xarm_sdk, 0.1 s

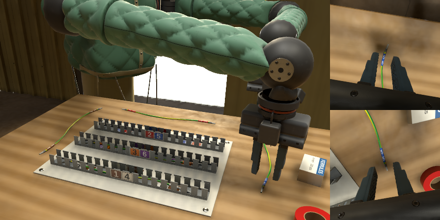R 1052 -115 843, 0 0 -100, 88 48 0, 30. L 878 75 842, 0 0 -100, 82 58 0, 24. Camera 1369 -533 1177, -79 47 -40, 51 86 1
right.set_servo_cartesian([1052.2, -115.1, 842.8, -180.0, 0.1, 118.5])
right.set_gripper_position(229)
left.set_servo_cartesian([877.6, 74.9, 842.4, -179.9, 0.1, 125.4])
left.set_gripper_position(182)

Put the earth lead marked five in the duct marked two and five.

right.set_servo_cartesian([1051.7, -116.6, 819.6, -179.9, 0.1, 119.0])
right.set_gripper_position(168)
left.set_servo_cartesian([878.0, 73.6, 819.4, -179.8, 0.1, 126.4])
left.set_gripper_position(169)
